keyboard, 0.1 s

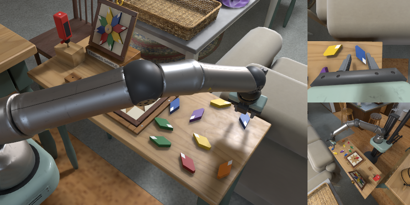R 321 755 682, 20 93 30, 83 0 -55, 46. Base. Camera 809, 0 72 69, 100 0 0

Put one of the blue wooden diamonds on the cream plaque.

> d2 f3 s1
